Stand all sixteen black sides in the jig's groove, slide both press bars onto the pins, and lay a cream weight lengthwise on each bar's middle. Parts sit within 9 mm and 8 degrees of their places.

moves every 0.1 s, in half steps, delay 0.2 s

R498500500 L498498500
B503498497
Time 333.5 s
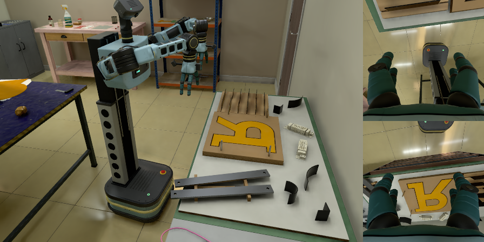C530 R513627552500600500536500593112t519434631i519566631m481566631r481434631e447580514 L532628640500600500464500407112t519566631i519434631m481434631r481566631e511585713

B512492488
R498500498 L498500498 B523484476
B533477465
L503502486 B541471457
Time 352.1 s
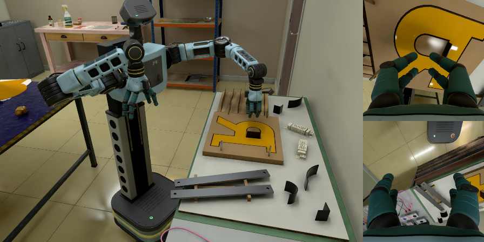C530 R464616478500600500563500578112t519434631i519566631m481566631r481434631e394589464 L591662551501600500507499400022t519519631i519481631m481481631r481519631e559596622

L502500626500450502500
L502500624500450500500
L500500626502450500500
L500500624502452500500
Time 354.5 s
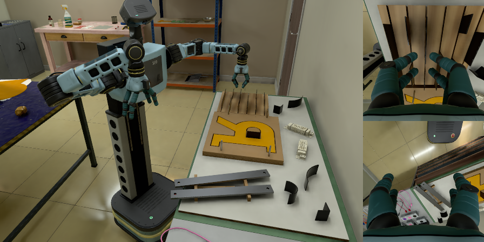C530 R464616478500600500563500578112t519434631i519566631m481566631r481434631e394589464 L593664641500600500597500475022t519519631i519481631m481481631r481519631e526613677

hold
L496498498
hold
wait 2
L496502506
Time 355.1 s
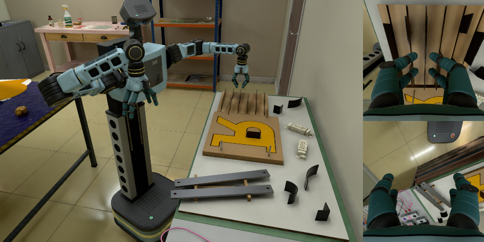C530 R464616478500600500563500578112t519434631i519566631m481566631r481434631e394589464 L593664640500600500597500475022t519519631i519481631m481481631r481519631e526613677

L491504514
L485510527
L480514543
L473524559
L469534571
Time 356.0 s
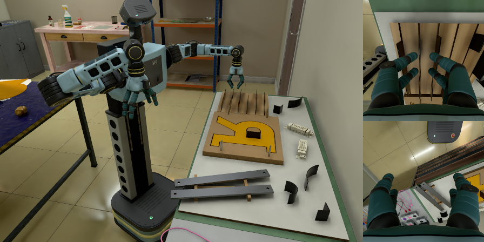C530 R464615478500600500563500578112t519434631i519566631m481566631r481434631e394589464 L587672654500600500597500475022t519519631i519481631m481481631r481519631e516617682

L496540508
L496528502t500496500i500504500
Lt500496500i500504500m500504500r500496500
L496506500t500496500i500504500m500504500r500496500
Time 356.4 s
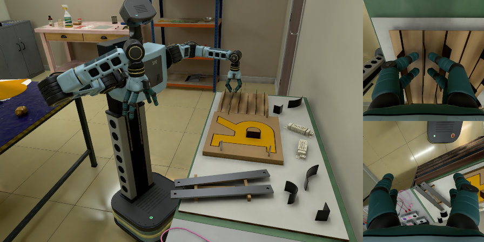C530 R464616478500600500563500578112t519434631i519566631m481566631r481434631e394589464 L586679657500600500597500475015t519515631i519484631m481485631r481515631e514618682

Lt500496500i500504500r500496500
Lt500496500i500504500m500504500r500496500
Lt500496500i500504500m500504500r500496500
Lt500496500i500504500m500504500r500496500
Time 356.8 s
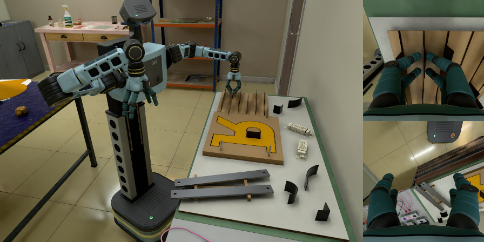C530 R464616478500600500563500578112t519434631i519566631m481566631r481434631e394589464 L586680657500600500597500475006t519510631i519489631m481488631r481511631e514618682

Lt500496500i500504500m500504500r500496500
Lt500501500i500500501m500504500r500496500
Lt500498499i500504498m500503499r500497499
Lt500493496i500511494m500510495r500491495
Lt500488494i500518490m500516491r500484491
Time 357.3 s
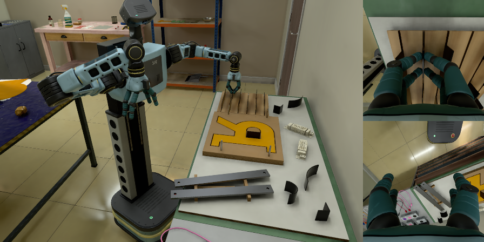C530 R464616478500600500563500578112t519434631i519566631m481566631r481434631e394589464 L586680657500600500597500475001t519508631i519491632m481492631r481508631e514618682

L498492500t500488494i500518490m500518490r500482490
L498482500i500517491m500517491
L498466500r500483491
L498454502
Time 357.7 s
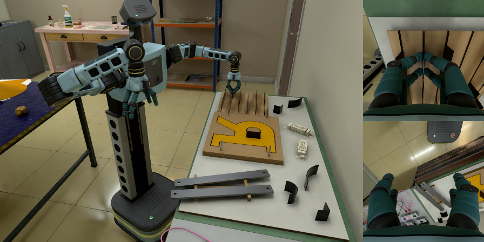C530 R464616478500600500563500578112t519434631i519566631m481566631r481434631e394589464 L586680657500600500597500475000t519507630i519493630m481493630r481507630e514618682

L498434500t500489495e500502500
L496418500e504502498
L489414483e504500498
L480420463e506498498
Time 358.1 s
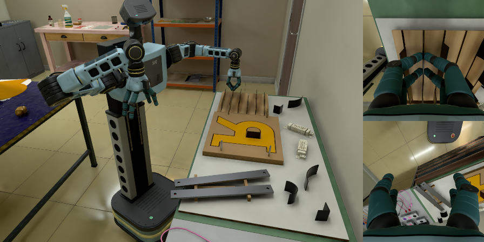C530 R464616478500600500563500578112t519434631i519566631m481566631r481434631e394589464 L586672657500600500597500475000t519506630i519493630m481493630r481507630e514618682

L465438430e506498498
R496500500 L450458402e510498496
L441474379e516496495
L434488369e524492491
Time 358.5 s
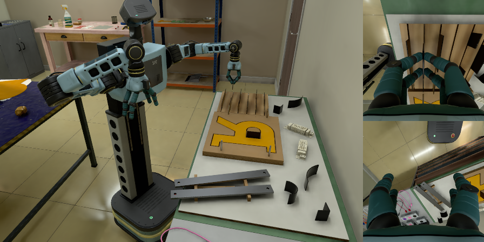C530 R464616478500600500563500578112t519434631i519566631m481566631r481434631e394589464 L583660650500600500597500475000t519506630i519493630m481493630r481507630e515617682

L432496365e535488488
L432498365e545482482
L430500365e555476476
L430500365e568470465
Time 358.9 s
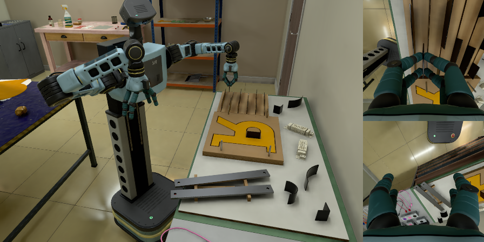C530 R464616478500600500563500578112t519434631i519566631m481566631r481434631e394589464 L573658629501600501597499475000t519506630i519493630m481493630r481507630e520616680

L430500363
L432500365
L432504365
L432508365
